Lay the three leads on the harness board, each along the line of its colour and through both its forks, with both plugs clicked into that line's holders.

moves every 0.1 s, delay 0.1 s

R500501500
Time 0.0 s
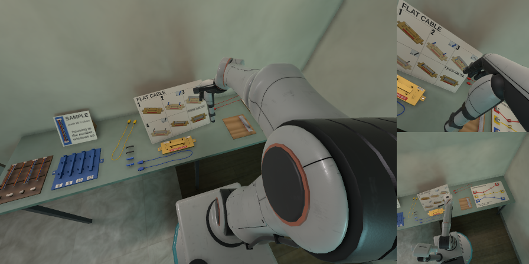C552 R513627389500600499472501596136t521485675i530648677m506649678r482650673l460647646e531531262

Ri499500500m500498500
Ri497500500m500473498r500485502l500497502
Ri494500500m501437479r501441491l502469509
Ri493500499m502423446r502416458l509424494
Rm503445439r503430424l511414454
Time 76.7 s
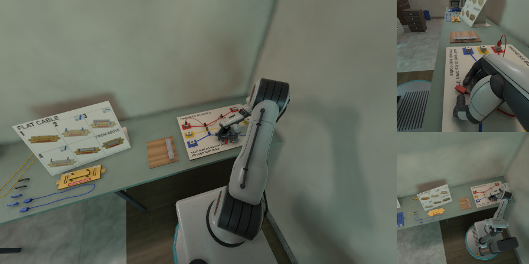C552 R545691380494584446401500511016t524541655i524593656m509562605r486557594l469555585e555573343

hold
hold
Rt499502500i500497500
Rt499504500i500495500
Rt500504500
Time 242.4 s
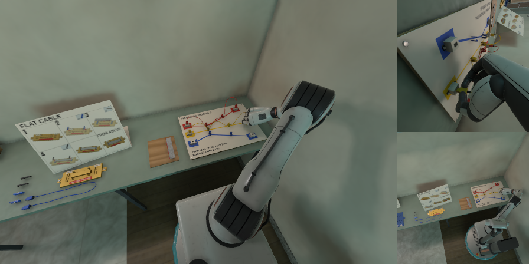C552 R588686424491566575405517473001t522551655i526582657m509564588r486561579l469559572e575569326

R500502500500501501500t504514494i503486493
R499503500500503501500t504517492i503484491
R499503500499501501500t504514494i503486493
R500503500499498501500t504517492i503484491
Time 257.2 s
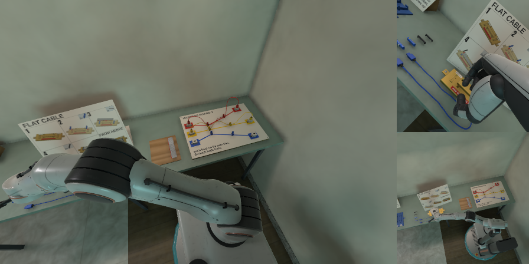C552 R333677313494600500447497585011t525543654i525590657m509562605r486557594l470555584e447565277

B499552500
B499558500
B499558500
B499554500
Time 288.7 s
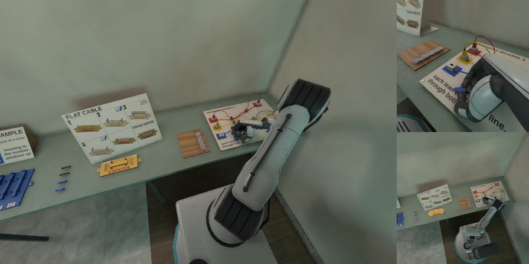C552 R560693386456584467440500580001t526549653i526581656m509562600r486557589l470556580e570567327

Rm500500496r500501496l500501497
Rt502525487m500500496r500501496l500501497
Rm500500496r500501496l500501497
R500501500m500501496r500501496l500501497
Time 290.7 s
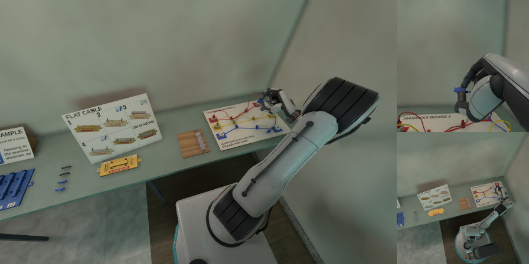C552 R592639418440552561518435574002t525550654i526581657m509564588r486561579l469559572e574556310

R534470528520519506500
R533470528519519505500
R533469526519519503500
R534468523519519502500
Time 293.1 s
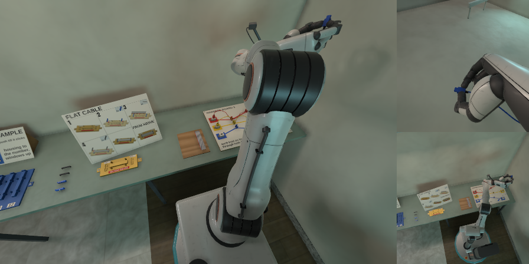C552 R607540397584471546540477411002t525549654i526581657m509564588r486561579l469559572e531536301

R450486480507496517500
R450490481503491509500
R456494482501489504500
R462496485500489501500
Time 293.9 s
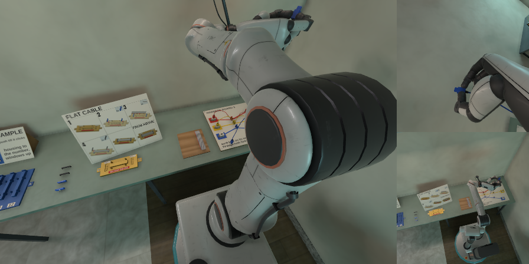C552 R571533383579489560561500420002t525549654i526581657m509564588r486561579l469559572e526531273

R494500498
Rt503521490i504479487
Rt503517492i504483490m500501498r499501498l500501499
Rt502512494i502487492
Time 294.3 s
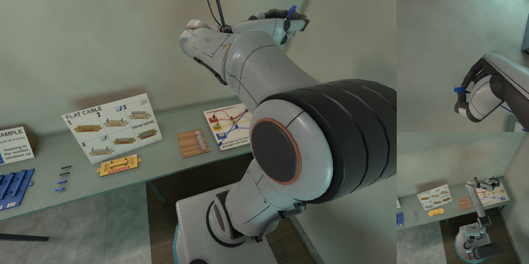C552 R568532382577490563563500423002t525550654i526581657m509564588r486561579l469559572e527531270

Rt502510496i499488493m500500499
Rm500499501r500500501l501500501
hold
hold
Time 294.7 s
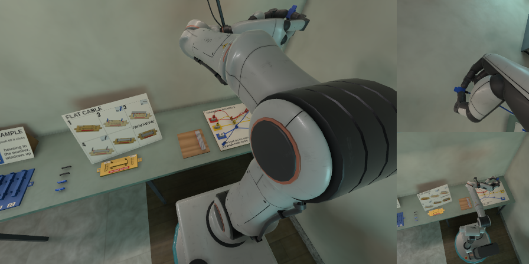C552 R568532383577489563563500423002t526549654i526580656m509565587r485562578l468560571e527531271

hold
hold
hold
hold
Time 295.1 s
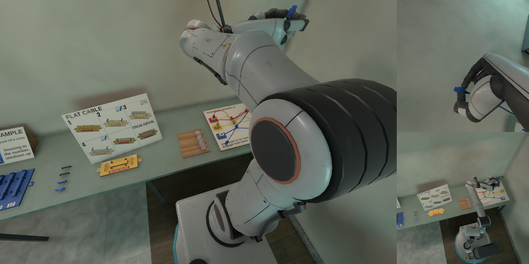C552 R568532383577489563563500423002t526549655i526580656m509564588r486562579l468560572e527531271

hold
hold
hold
hold
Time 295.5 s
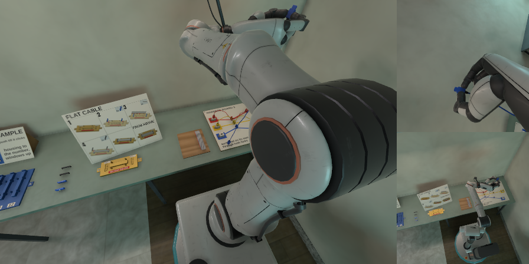C552 R568532383577489563563500423002t526549655i526580656m509564588r486562579l468560572e527531271

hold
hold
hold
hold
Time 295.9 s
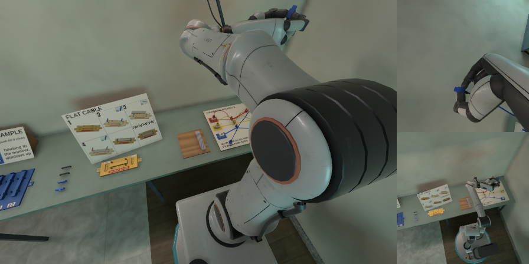C552 R568532383577489563563500423002t526549655i526580656m509564588r486562579l468560572e527531271

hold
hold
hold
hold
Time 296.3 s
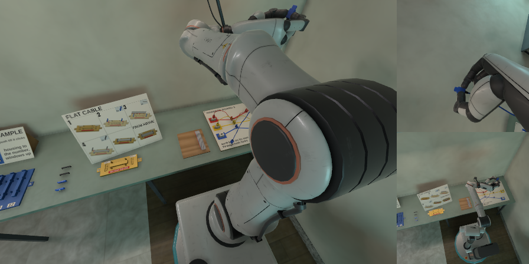C552 R568532383577489563563500423002t526549655i526580656m509564588r486562579l468560572e527531271

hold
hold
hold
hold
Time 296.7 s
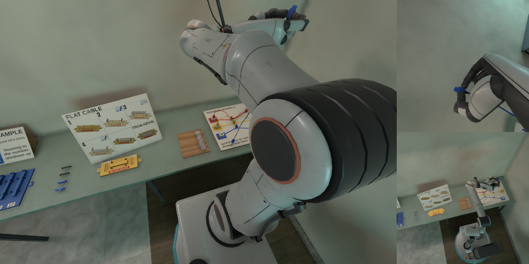C552 R568532383577489563563500423002t526549655i526580656m509564588r486562579l468560572e527531271

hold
Rt500512495i502489495m500500501l501499501
hold
hold
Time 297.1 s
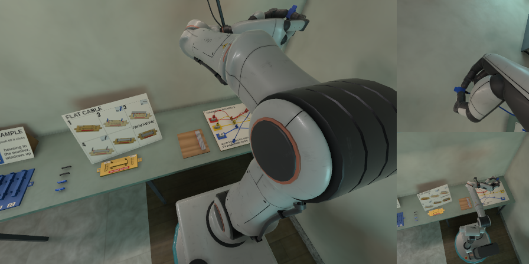C552 R568532383577489563563500423002t526549655i526580656m509564588r486562579l468560572e527531271

hold
hold
hold
hold
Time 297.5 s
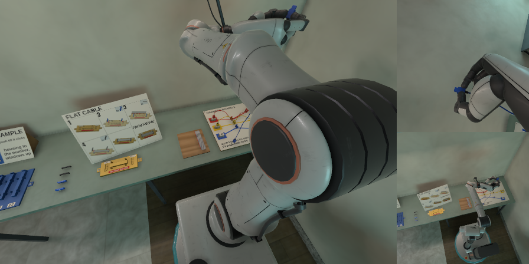C552 R568532383577489563563500423002t525549655i526581657m509564589r486562579l469559572e527531271

hold
hold
hold
hold
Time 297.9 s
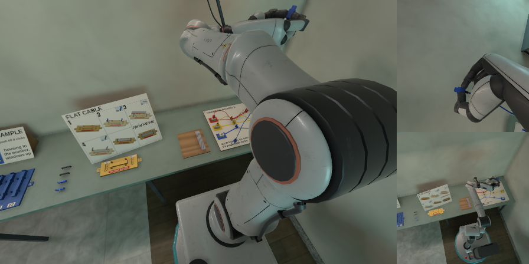C552 R568532383577489563563500423002t525549655i526581657m509564589r486562579l469559572e527531271

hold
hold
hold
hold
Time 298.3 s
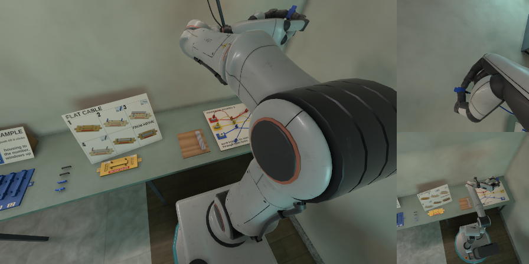C552 R568532383577489563563500423002t525549655i526581657m509564589r486562579l469559572e527531271

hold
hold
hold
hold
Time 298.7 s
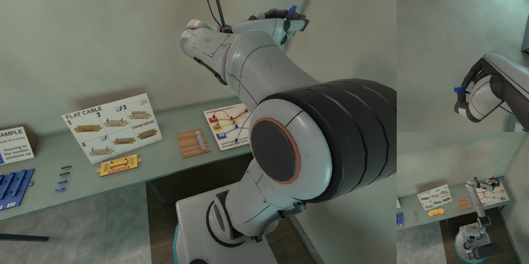C552 R568532383577489563563500423002t525549655i526581657m509564589r486562579l469559572e527531271

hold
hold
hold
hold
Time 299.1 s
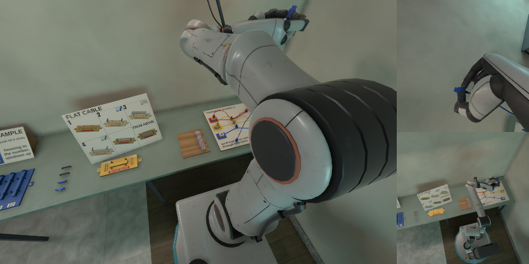C552 R568532383577489563563500423002t525549655i526581657m509564589r486562579l469559572e527531271

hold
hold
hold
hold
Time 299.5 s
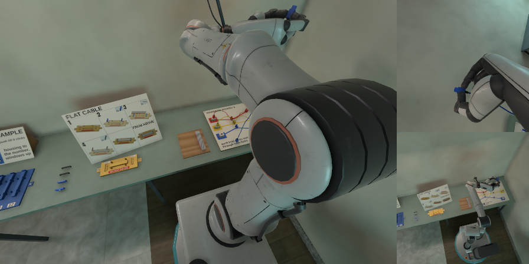C552 R568532383577489563563500423002t525549655i526581657m509564589r486562579l469559572e527531271

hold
R503505506499501499500
R506508512498502499500
R509512514497504499500
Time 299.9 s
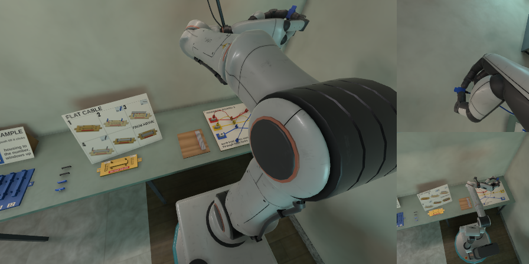C552 R568533383577489563563499422002t525549655i526581657m509564589r486562579l469559572e527531272

R511514513497504499500t502513494i503488493
R514518512496504499500t501511495i502489494
R517523511494504497500t502513494i502488493
R521530511493503494500t502512494
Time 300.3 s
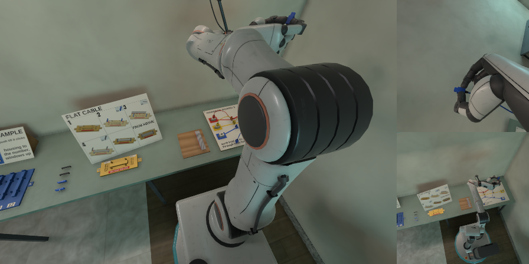C552 R573539389581491558558495419002t526549654i526581657m509564589r486562579l469559572e525531280

R523537512491501491500
R524543513490495486500t502515493i503485492
R523548515489489483500t502518491i504483490
R519546514488485483500t502521490i504481489
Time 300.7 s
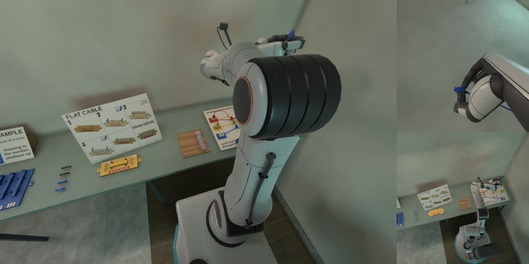C552 R583554395579487560556476421002t526549654i526580656m509564589r486562579l469559572e525533289

R515544513488482486500t502523488i502478486
R511541513489480489500t503525487i499476484
R507537514489479491500i504476484
R504535514488479494500i504476484
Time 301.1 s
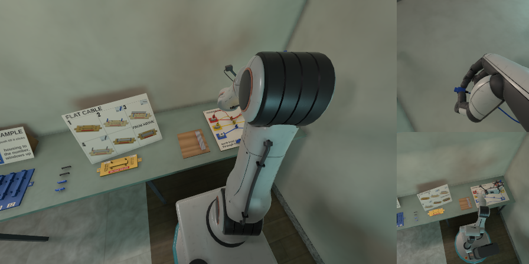C552 R589572403558483580565451442002t525550654i527581657m509564589r486562579l469559572e528534295

R502533513488479496500
R499530513489479496500
R498530513488480497500
R496530512487481497500
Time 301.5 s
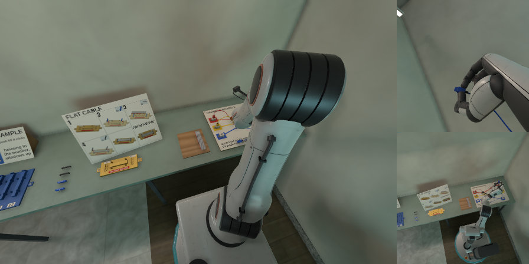C552 R589587410529493595573438473002t525550654i526581657m509564589r486562579l469559572e534535296

R494529511487481497500
R491529509487481496500
R489528507486481495500
R488527505485482492500
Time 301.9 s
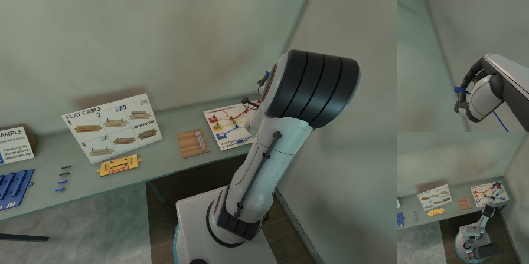C552 R584602416498513599572432510002t525549654i526581657m509564589r486562579l469559572e541536297

R486527503485482489500
R484526501485483485500
R483525500485483480500
R484522499487484476500
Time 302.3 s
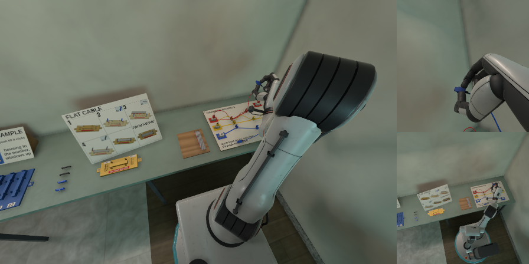C552 R578614417479533592556427539002t525549654i526581657m509564589r486562579l469559572e544536296

R484521498490484474500
R484519497492484473500
R486518496493485472500
R486516495495485472500
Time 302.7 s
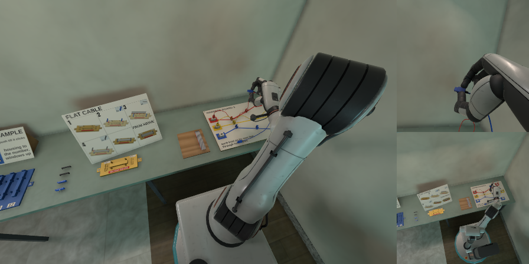C552 R571625416476556579515421560002t525549654i526581657m509564589r486562579l469559572e547536295

R486515495497484472500
R486515495499484473500
R487515494500484473500
R486516493501483473500
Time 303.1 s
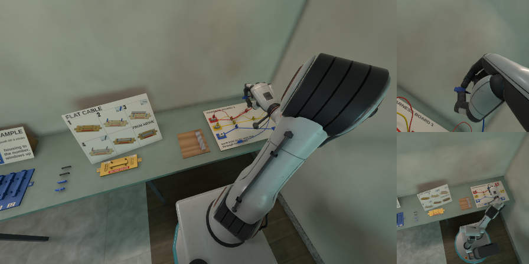C552 R566632414485568572468428561002t525549654i526581657m509564589r486562579l469559572e547536295

R486515493503482475500
R486516492504481476500
R486517491504481476500
R486517491505481476500
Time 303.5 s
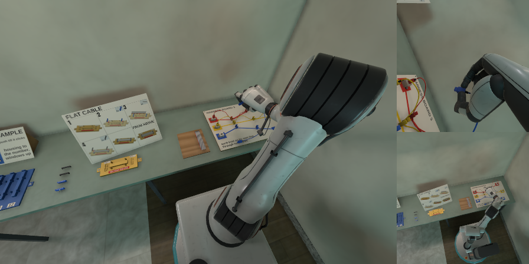C552 R560639410494569572427447544002t525549654i526581657m509564589r486562579l469559572e547537296

R485517491506480477500
R484519490507479479500
R483521488508479480500
R480525486510477482500
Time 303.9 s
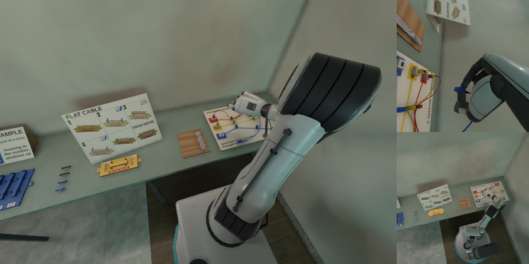C552 R554646407495563577404475514002t525549654i526581657m509564589r486562579l469559572e547537297

R477528484510477484500
R473535481509480489500
R470538480507483494500
R476535484503489499500
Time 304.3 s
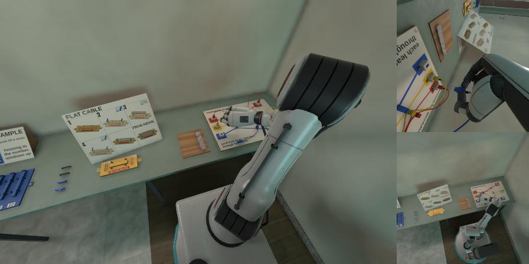C552 R543658400482553583402500479002t525549654i526581657m509564589r486562579l469559572e550540303

R484531489498494502500
R493525495496497503500
R497521499496499502500t505523488i505478486
R500512500497500501500t504519491i503481489m500500499r500500499l500500499
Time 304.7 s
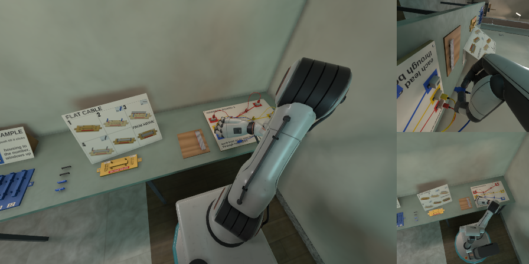C552 R534672395472551581405499468002t525549654i526581657m509564589r486562579l469559572e554546312

Rt503515493i503485492r500500498l500501499
Rt502511495i502489494r500500499
Ri499489493l501500500
Ri501489494m500500501
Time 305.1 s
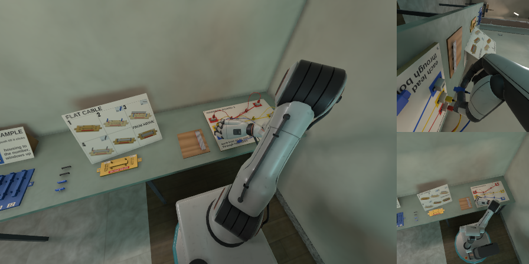C552 R534675395472553580405498468002t527549655i527580657m509564588r486562578l468560571e555548314

hold
hold
hold
hold
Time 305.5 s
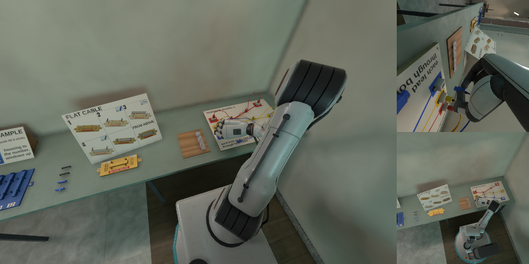C552 R534674395472553580405498468002t528549655i526580656m509564589r486562578l469560571e555548314

R500505498502500498500
R501510496504499495500
R502512495505498494500
R502511495505499495500t500513494i502488493r500500501l501500501
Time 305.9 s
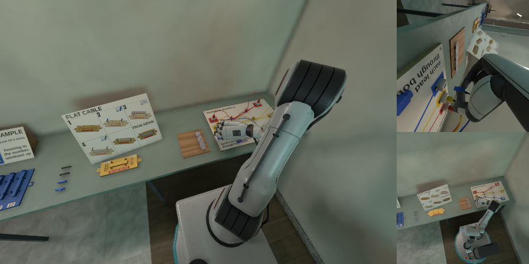C552 R535676394473552581406502467002t528549655i526580656m509564589r486562578l469560571e556548314

R501510497503500497500t500511495i502490494
R500510499
hold
hold
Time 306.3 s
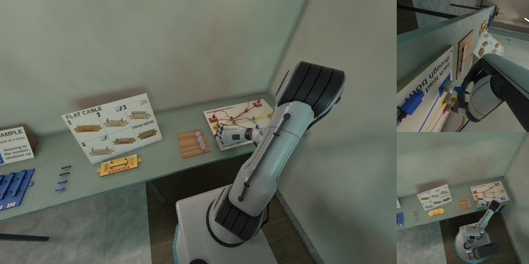C552 R535681393474549583406508466002t527549655i526581656m509564589r486562580l469560572e557550316

hold
R500502501499500500500
R501504501498500501500
R501504500
